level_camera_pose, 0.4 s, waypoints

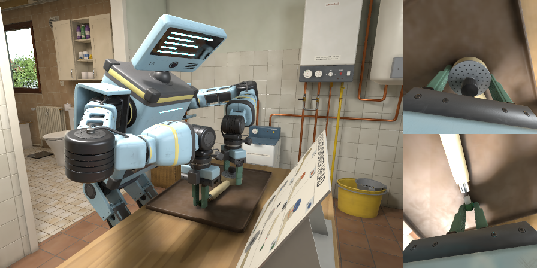R -4 371 709, 0 100 1, 84 0 -54, 20. L 119 368 905, 1 100 0, 40 0 -92, 79. Base. Camera 1197, 0 21 98, 100 0 0
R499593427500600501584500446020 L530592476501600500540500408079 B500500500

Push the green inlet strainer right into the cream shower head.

R501593430500600501584500446000 L530592476501600500540500408069
